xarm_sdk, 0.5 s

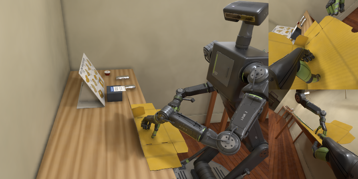R 266 -166 753, 37 47 -80, 45 66 60, 0, tips 31 80 89, 27 143 97, 5 40 64, -10 37 58, -21 38 55. L 471 31 818, 22 2 -98, -17 99 -2, 60, tips 14 -8 124, 21 -84 125, 4 -83 125, -12 -84 122, -28 -86 109. Base. Camera 714 904 1565, -14 -87 -47, -99 15 2
right.set_servo_cartesian([266.2, -165.6, 753.1, 143.3, 2.1, 144.3])
right.set_gripper_position(0)
right.move_thumb(31.1, 80.4, 89.3)
right.move_index(26.7, 143.4, 97.0)
right.move_middle(5.5, 40.4, 63.6)
right.move_ring(-9.8, 37.4, 58.4)
right.move_little(-20.9, 37.5, 54.5)
left.set_servo_cartesian([471.1, 30.9, 817.9, -178.8, 12.5, -169.9])
left.set_gripper_position(528)
left.move_thumb(13.9, -8.5, 124.1)
left.move_index(20.9, -83.6, 125.1)
left.move_middle(4.0, -82.5, 125.3)
left.move_ring(-12.4, -83.8, 121.8)
left.move_little(-27.6, -85.7, 109.2)
base.move(0.0, 0.0, 0.0)

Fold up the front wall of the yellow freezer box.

right.set_servo_cartesian([272.2, -120.5, 710.8, 142.2, 0.0, 143.2])
right.move_thumb(31.1, 81.2, 90.2)
right.move_index(26.3, 143.8, 96.5)
right.move_middle(5.5, 39.9, 64.0)
right.move_ring(-10.1, 37.3, 58.9)
right.move_little(-20.4, 37.3, 54.7)
left.set_servo_cartesian([469.2, 33.0, 807.9, -179.5, 12.0, -170.2])
left.set_gripper_position(527)
left.move_thumb(16.8, -10.8, 125.0)
left.move_index(21.9, -86.8, 125.4)
left.move_middle(4.0, -83.1, 125.2)
left.move_ring(-12.4, -83.9, 121.7)
left.move_little(-27.5, -85.1, 108.7)
